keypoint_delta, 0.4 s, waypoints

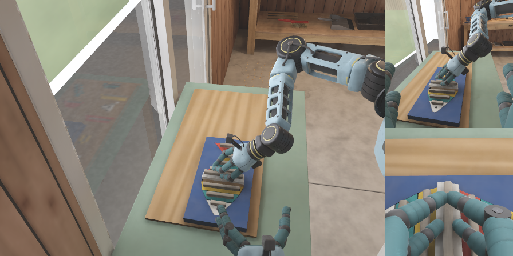R 45 786 707, -70 70 16, 22 0 98, 0, tips 19 -8 131, 19 5 131, -19 11 131, -19 -13 131. L 92 590 395, 0 7 100, 100 8 -1, 112, tips 19 66 131, 19 -66 131, -19 -66 131, -19 66 131. Base. Camera 866, -4 65 76, 100 5 0

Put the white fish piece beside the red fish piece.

R500519501t500502499i500497498m500494498r500506498 L500500500500500500500500500 B500500500
